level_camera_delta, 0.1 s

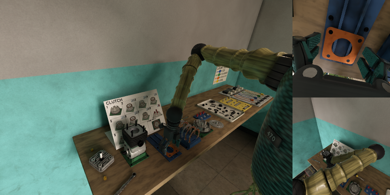R 164 609 625, 0 100 0, 80 0 59, 99. Base. Camera 642, 2 41 91, 100 -4 0

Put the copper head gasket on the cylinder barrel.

R501512500500500500500 B500500500
